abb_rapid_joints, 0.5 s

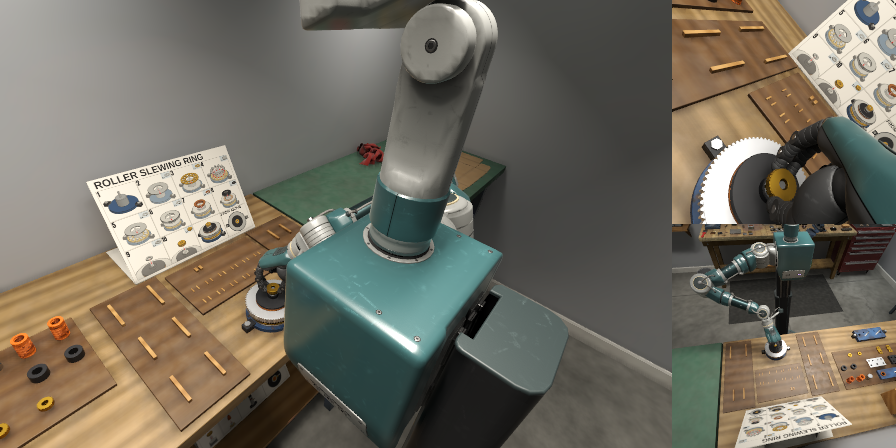R joints 70 65 -105 131 25 -51 67, 410 -133 93, 0 1 -100, 92 39 1, 24, tips 13 28 123, 24 66 125, 5 68 125, -10 43 56, -22 42 51. Torso joints 817. Base. Camera -78 294 757, 49 -66 -57, -75 -65 11
MoveAbsJ [69.6,65.5,-104.5,131.3,24.9,-50.7,66.7], vmax, fine, tool0;
g_MoveTo 24.0;
Set_thumb [12.8,28.0,123.4];
Set_index [23.8,65.6,125.2];
Set_middle [5.4,68.5,125.5];
Set_ring [-10.3,42.9,55.8];
Set_little [-22.1,41.7,51.0];
Set_torso [817.4];
Set_base [0.0,0.0,0.0];

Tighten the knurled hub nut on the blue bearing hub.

MoveAbsJ [58.7,46.0,-92.8,129.5,24.3,-103.8,118.3], vmax, fine, tool0;
g_MoveTo 9.2;
Set_thumb [19.8,60.7,109.5];
Set_index [21.8,49.3,119.1];
Set_middle [5.5,50.2,117.4];
Set_ring [-10.6,42.3,56.2];
Set_little [-21.6,41.7,51.2];
Set_base [-0.1,0.0,0.0];
